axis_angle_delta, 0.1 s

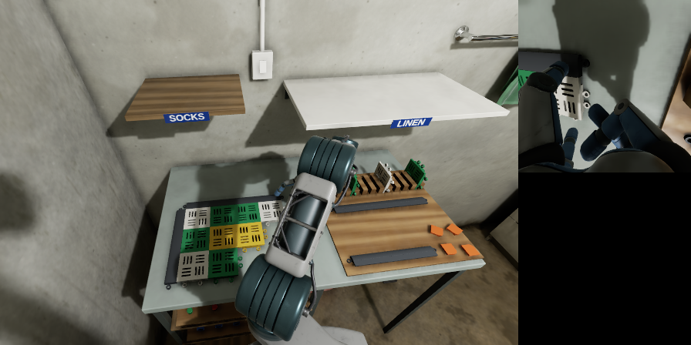R 578 -73 840, -1 31 -95, -70 -68 -22, 51, tips 0 -87 158, -24 0 96, 0 -17 125, -87 0 158. Base. Camera 24 150 1541, 73 -11 -68, -15 -99 0

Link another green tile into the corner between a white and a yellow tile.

position: -2.0 -0.3 1.9; rotation: -0.50 -0.78 -0.38 5.3; gripper: 4.8; thumb: 0.0 0.0 0.1; index: 0.0 0.0 0.2; middle: 0.0 -0.3 -0.4; ring: 0.0 0.0 0.0
base: 0.0 0.0 0.0
